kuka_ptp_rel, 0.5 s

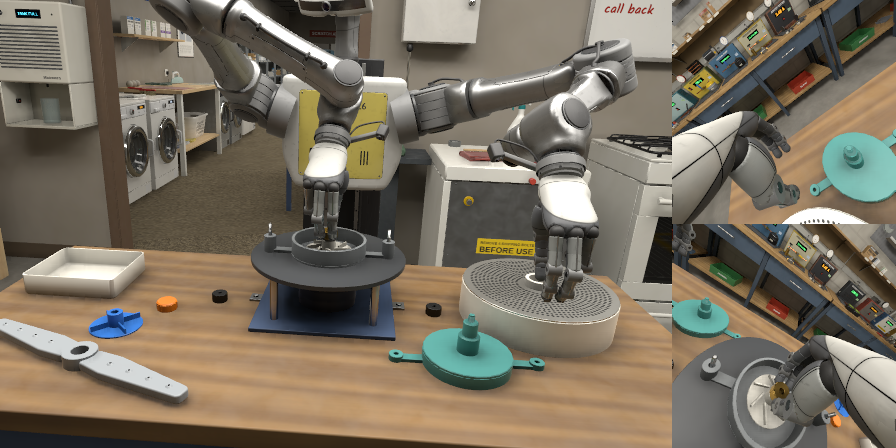R joints 119 37 -103 107 -102 69 -73, 552 5 964, -1 -1 -100, 99 -16 -1, 19, tips 15 32 134, 26 67 135, 6 66 135, -11 47 60. L joints 96 74 -103 107 66 -47 66, 722 325 962, 0 0 -100, -100 0 0, 49, tips 13 -18 134, 26 -83 136, 7 -84 136, -11 -44 71. Torso joints 631. Base. Camera 1382 57 1245, -95 -5 -31, -6 100 4

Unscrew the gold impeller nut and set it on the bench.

R: PTP_REL {A1 -4.75, A2 9.71, A3 0.39, A4 1.31, A5 1.44, A6 -22.86, A7 -40.71}
R: GRIP(3.9)
R: SET_thumb({thumb_x -1.1, thumb_y -0.3, thumb_z -0.9})
R: SET_index({index_x -0.1, index_y 1.3, index_z 0.8})
L: PTP_REL {A1 -0.05, A2 0.13, A3 0.00, A4 0.05, A5 -0.02, A6 0.10, A7 -0.03}
L: GRIP(49.3)
